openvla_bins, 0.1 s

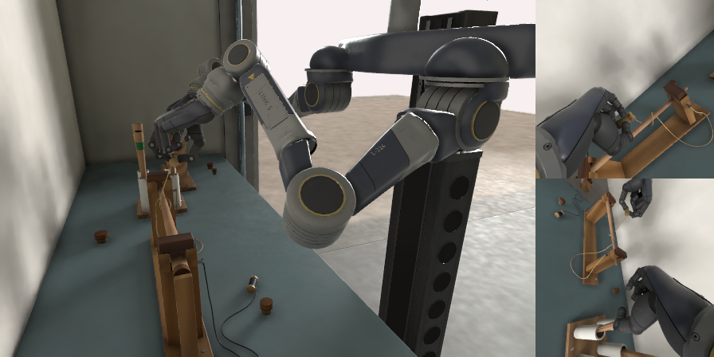R -240 -97 969, -31 92 25, -21 18 -96, 22, tips 17 21 106, 17 73 108, 6 43 74, -10 40 66, -21 39 60. L -185 -28 685, -17 93 33, 97 11 21, 2, tips 18 -34 106, 19 -57 108, 7 -45 62, -10 -43 56, -22 -42 51. Base. Camera 449, 0 -94 -33

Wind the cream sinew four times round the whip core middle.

128 128 128 128 128 128 59 128 128 128 128 128 128 128 128 128 128 128 128 128 128 128 144 134 136 127 127 134 0 128 128 128 128 128 128 128 128 128 128 128 128 128 128 128 128 128 128
